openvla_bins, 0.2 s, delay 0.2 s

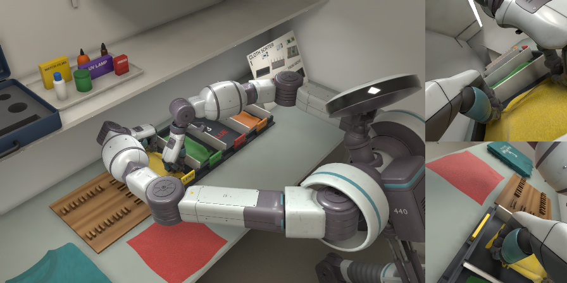R -130 105 1599, 19 59 78, -64 68 -36, 0, tips 17 53 153, 29 60 153, 5 67 156. L -257 26 1691, 17 55 82, -63 70 -34, 0, tips 18 -49 154, 32 -59 154, 5 -61 153. Base. Camera 1131, 2 -78 -63

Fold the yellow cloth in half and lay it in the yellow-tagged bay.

128 128 128 128 128 128 0 128 125 129 128 130 129 128 130 128 128 128 128 128 128 128 0 127 131 130 129 125 130 128 126 129 128 128 128
